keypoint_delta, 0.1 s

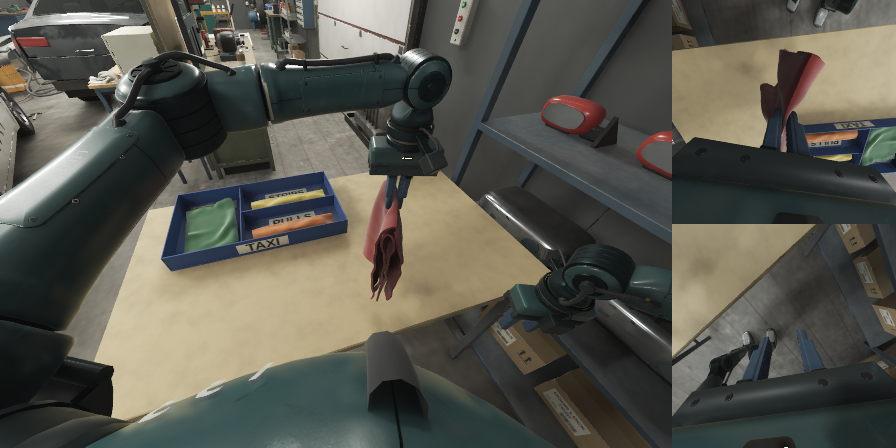R 372 497 207, 2 100 6, 99 -1 -13, 36. L 111 301 362, 0 100 0, -100 0 3, 8. Base. Head 10 45. Camera 629, 0 71 71, 100 0 0

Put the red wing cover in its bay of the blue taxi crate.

R500500500500500500500500500 L500500500504500499495500500 B506524462
